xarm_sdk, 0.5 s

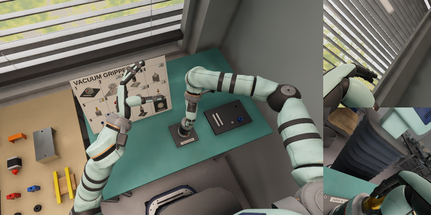R 431 -123 178, 1 -1 -100, -85 52 -1, 18, tips 11 21 104, 18 51 106, 3 51 105. L 447 45 540, 15 -98 12, -93 -18 -31, 81, tips 13 10 103, 18 -89 104, 3 -89 105. Base. Camera 182 134 953, 40 -19 -90, -35 -93 4
right.set_servo_cartesian([431.5, -122.6, 178.4, -179.4, -0.2, -121.3])
right.set_gripper_position(192)
right.move_thumb(11.4, 20.6, 104.4)
right.move_index(17.6, 51.5, 105.8)
right.move_middle(2.9, 51.4, 104.9)
left.set_servo_cartesian([446.7, 45.0, 539.6, -69.2, -70.3, 169.2])
left.set_gripper_position(850)
left.move_thumb(12.7, 10.3, 103.3)
left.move_index(17.8, -89.0, 104.3)
left.move_middle(3.4, -89.5, 105.3)
base.move(0.0, 0.0, 0.0)

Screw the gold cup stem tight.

right.set_servo_cartesian([431.6, -122.5, 177.9, -179.7, 0.2, -178.9])
right.set_gripper_position(34)
right.move_thumb(15.0, 35.7, 100.4)
right.move_index(17.1, 39.7, 101.8)
right.move_middle(3.3, 47.2, 103.4)
left.set_servo_cartesian([446.9, 44.9, 539.6, -69.1, -70.4, 169.1])
